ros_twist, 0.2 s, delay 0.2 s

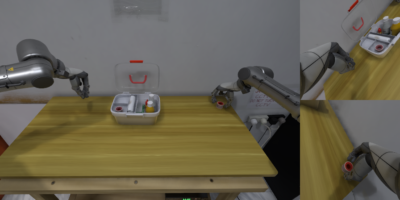R 810 -321 775, 0 0 -100, 71 70 0, 48, tips 13 18 135, 26 83 136, 7 82 136, -11 43 71. L 635 337 912, 0 0 -100, -96 27 0, 0, tips 18 -45 135, 26 -55 136, 6 -55 135, -11 -44 66. Base. Head 5 37. Camera 143 8 1275, 80 7 -60, 9 -100 0

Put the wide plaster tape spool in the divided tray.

right_twist: {linear: {x: 0.000, y: 0.000, z: 0.000}, angular: {x: 0.00, y: 0.00, z: 0.00}}
right_gripper: {position: 0.028}
right_thumb: {thumb_x: 0.006, thumb_y: 0.036, thumb_z: 0.000}
right_index: {index_x: 0.000, index_y: -0.034, index_z: 0.000}
right_middle: {middle_x: 0.000, middle_y: -0.034, middle_z: 0.000}
right_ring: {ring_x: 0.000, ring_y: 0.000, ring_z: 0.000}
left_twist: {linear: {x: 0.000, y: 0.000, z: 0.000}, angular: {x: 0.00, y: 0.00, z: 0.00}}
left_gripper: {position: 0.000}
left_thumb: {thumb_x: 0.000, thumb_y: 0.000, thumb_z: 0.000}
left_index: {index_x: 0.000, index_y: 0.000, index_z: 0.000}
left_middle: {middle_x: 0.000, middle_y: 0.000, middle_z: 0.000}
left_ring: {ring_x: 0.000, ring_y: 0.000, ring_z: 0.000}
cmd_vel: {linear: {x: 0.000, y: 0.000}, angular: {z: 0.00}}
head: {pan: 0.00, tilt: 0.00}
